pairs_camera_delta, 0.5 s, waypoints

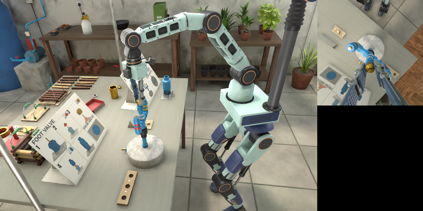R -89 -28 1048, 7 83 56, 69 37 -63, 23. Base. Camera 915, -6 -83 -56

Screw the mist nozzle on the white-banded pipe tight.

position x=-1 y=-2 z=-1 rotation rx=+0.2 ry=+1.8 rz=+1.1 grip=+11
